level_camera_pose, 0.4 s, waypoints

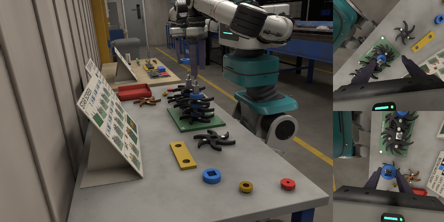R 77 233 1350, 0 100 1, -98 1 -19, 52. L 112 220 1049, 0 100 1, -41 1 -91, 97. Base. Camera 1272, -3 35 94, 100 8 0
R519558588500600501402501481052 L528555512500600501459501409097 B500500500

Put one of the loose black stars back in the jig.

R520558559500600500402500481043 L533566485500600500445500416097
